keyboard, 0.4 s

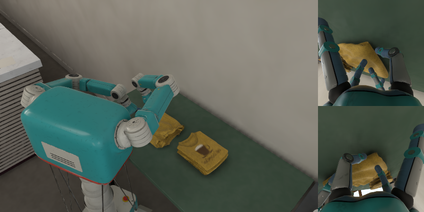R -26 1089 1178, 45 87 -22, 77 -50 -40, 31, tips 0 -22 123, 96 0 109, 0 22 123, -97 0 108. L -130 1089 1077, 46 86 -23, -77 51 39, 31, tips 0 22 123, 97 0 108, 0 -22 123, -96 0 109. Base. Camera 1929, -1 67 74, 100 1 0

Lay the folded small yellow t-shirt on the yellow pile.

R> d3 f13 s6 L> d4 f13 s5
